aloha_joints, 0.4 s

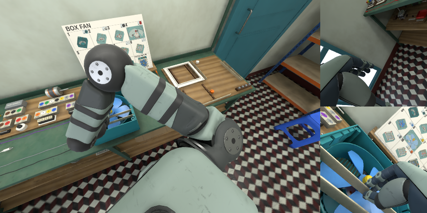R joints 125 -18 50 106 73 10 56, 485 -15 125, 21 -6 -98, 87 -44 21, 0, tips 12 33 104, 21 44 106, 4 46 105, -8 36 47. L joints 153 33 -103 127 -58 8 -34, 141 590 169, 0 0 -100, -63 -78 0, 81, tips 13 10 103, 18 -89 104, 3 -89 105, -11 -90 102. Torso joints 719. Base. Head -43 57. Camera 104 -44 639, 40 -37 -84, -68 -74 0
[2.671, 0.573, -1.806, 2.217, -1.015, 0.145, -0.593, 1.00, 0.013, 0.010, 0.103, 0.018, -0.089, 0.104, 0.003, -0.089, 0.105, -0.011, -0.090, 0.102, 2.180, -0.321, 0.881, 1.844, 1.278, 0.172, 0.972, 0.00, 0.012, 0.033, 0.104, 0.021, 0.044, 0.106, 0.004, 0.046, 0.105, -0.008, 0.036, 0.047, 0.719, 0.000, 0.000, 0.000, -0.743, 0.999]

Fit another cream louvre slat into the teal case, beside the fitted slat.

[2.672, 0.573, -1.807, 2.217, -1.016, 0.145, -0.594, 1.00, 0.013, 0.010, 0.103, 0.018, -0.089, 0.104, 0.003, -0.089, 0.105, -0.011, -0.090, 0.102, 2.191, -0.314, 0.888, 1.851, 1.280, 0.165, 0.970, 0.07, 0.013, 0.028, 0.103, 0.020, 0.051, 0.105, 0.005, 0.051, 0.105, -0.008, 0.035, 0.048, 0.719, 0.000, 0.000, 0.000, -0.743, 0.999]
